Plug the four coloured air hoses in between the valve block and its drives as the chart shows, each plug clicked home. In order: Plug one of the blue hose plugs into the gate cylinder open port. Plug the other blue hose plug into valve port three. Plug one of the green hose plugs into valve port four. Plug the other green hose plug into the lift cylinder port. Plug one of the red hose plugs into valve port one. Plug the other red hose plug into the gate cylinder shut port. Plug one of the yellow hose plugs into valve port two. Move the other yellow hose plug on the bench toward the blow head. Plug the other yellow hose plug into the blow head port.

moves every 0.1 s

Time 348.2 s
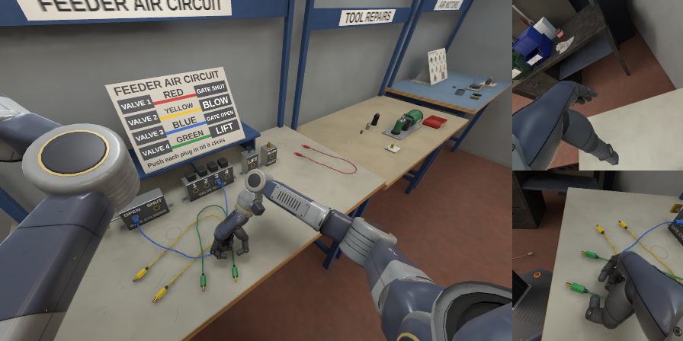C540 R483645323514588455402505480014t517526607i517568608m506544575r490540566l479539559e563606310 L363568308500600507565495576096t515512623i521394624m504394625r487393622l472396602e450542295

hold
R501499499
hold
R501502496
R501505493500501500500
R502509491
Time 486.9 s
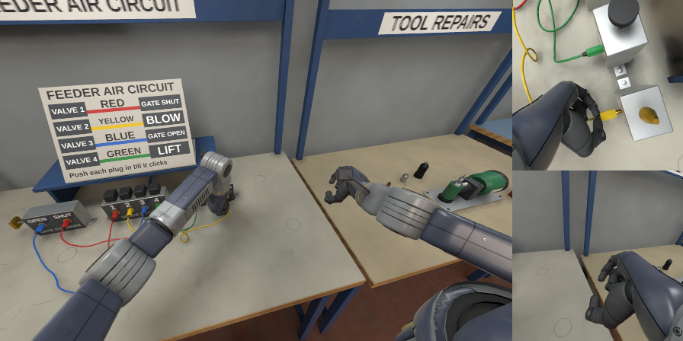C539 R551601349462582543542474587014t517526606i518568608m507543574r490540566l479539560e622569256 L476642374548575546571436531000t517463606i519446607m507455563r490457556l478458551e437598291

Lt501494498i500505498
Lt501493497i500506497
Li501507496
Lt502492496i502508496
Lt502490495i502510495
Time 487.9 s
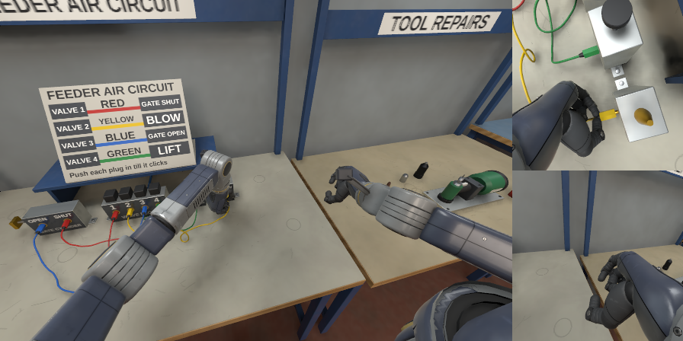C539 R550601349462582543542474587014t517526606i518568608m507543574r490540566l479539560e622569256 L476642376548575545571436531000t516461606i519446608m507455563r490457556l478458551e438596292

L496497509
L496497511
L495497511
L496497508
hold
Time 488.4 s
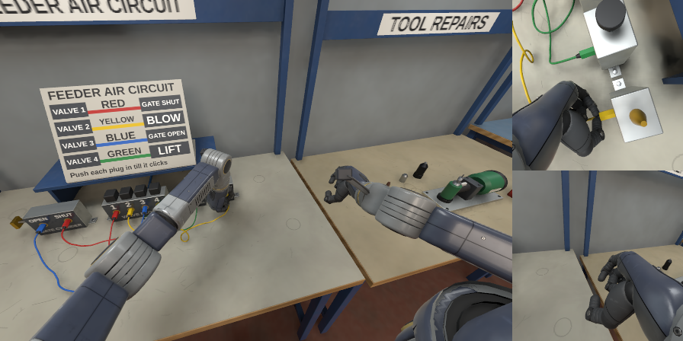C539 R550601350462582543542474587014t517526606i518568608m507543574r490540566l479539560e621569257 L476642378548575545571437531000t516461605i519446607m507455563r490457556l478458551e439594294

hold
hold
L497498504
L498498500
R499500500 L499498496
L499499493500500500500
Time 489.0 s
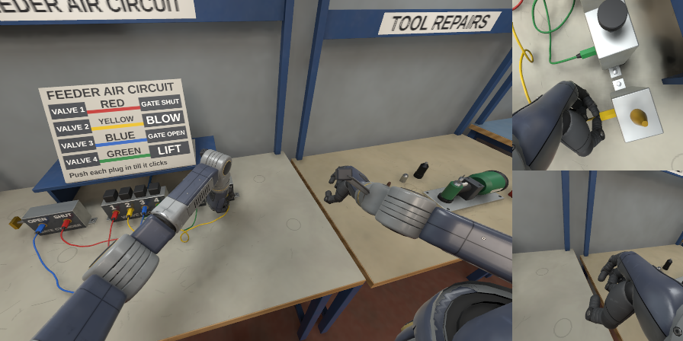C540 R550601349462582543542474587014t517526606i518568608m507543574r490540566l479539560e622569256 L476642377548575546571436531000t516461606i519446608m507455562r490457556l478458551e438596292

hold
L500498495t502492495i502509495
Lt502490495i502510495
Li501510494
hold
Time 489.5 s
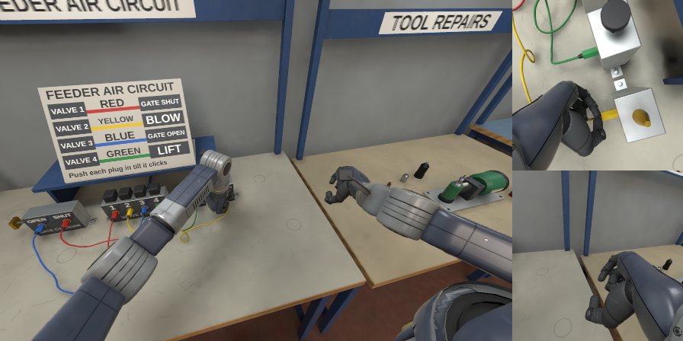C540 R551601348462582543542474587014t517526606i518568608m507543574r490540566l479539560e622569255 L476642376547575546571436531000t517462606i520447608m507455562r490457556l478458551e438596291

L499499499t501495497i500504496m500500503r500500502l500501501
L499499501t500504499i497494498m500501506r500501504l501502505
L499499501t500511501i497487500m500501510r500501506l501503506
Lt500512502i498487500m500501508r500501504l501502506
Lt500511503m500501504
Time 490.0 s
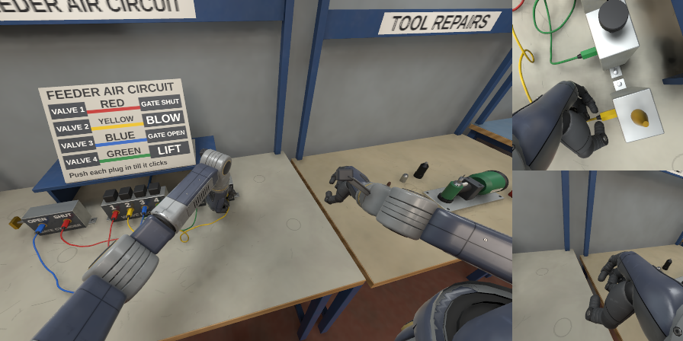C539 R551601349462582543542474587014t517526606i518568608m507543574r490540566l479539560e622569256 L476642377548575546571436531010t517471607i518435608m507457572r490459562l479461557e438596292

L499499499t500504499i500498500m499500502r500500502
L500495496t500500499l500500501
L501490492r500500502l500500501
L502483485e490500499
L503476480r500501502
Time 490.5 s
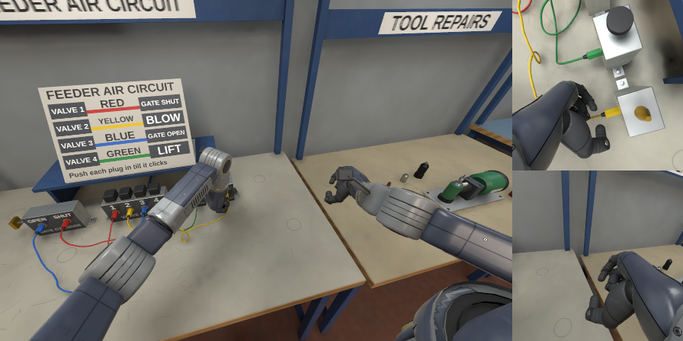C540 R551601349462582543542474587014t517526606i518568608m507543574r490540566l479539560e622569255 L476638373547575546571436531014t517474607i518433608m506457574r490459565l479461559e436596291

L503470472
L503468465
L502469461
L501472461
L501476465e492503496
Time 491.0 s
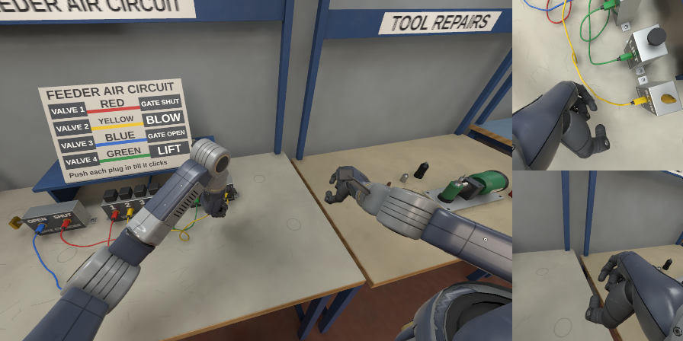C540 R551601349462582543542474587014t517526606i518568608m507543574r490540566l479539560e622569256 L478621356547575547571436531014t517474607i518433608m506457574r490460566l479461559e429600288

L501481470e494501498
L501485477e496499499
L500489483e493494501
L500494491e493493502
hold
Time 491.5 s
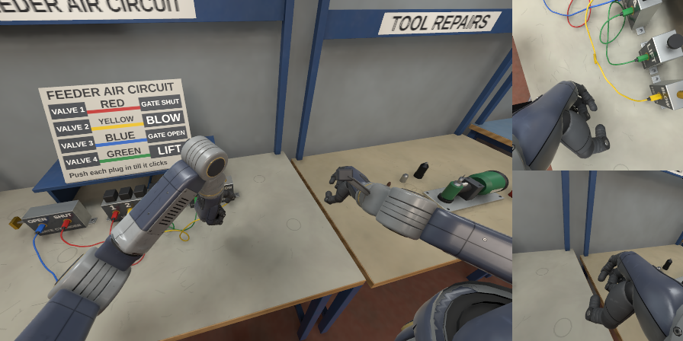C539 R551601349462582543542474587014t517526606i518568608m507543574r490540566l479539560e622569256 L478614345547575546571436531014t517474607i518433608m506457574r490460566l479461559e425599288

hold
L499499499
hold
hold
hold
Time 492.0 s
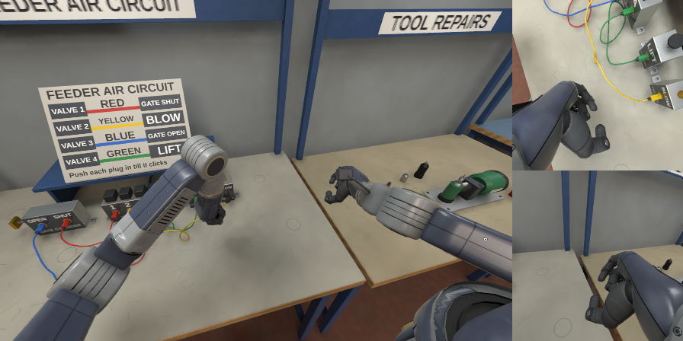C540 R551601349462582543542474587014t517526606i518568608m507543574r490540566l479539560e622569256 L478614345547575546571436531014t517474607i518433608m506457574r490460566l479461559e425599288

hold
hold
hold
hold
hold
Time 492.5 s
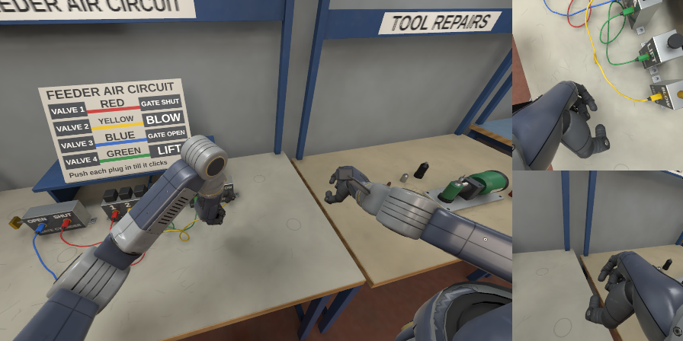C540 R551601349462582543542474587014t517526606i518568608m507543574r490540566l479539560e622569256 L478614345547575546571436531014t517474607i518433608m506457574r490460566l479461559e425599288

done
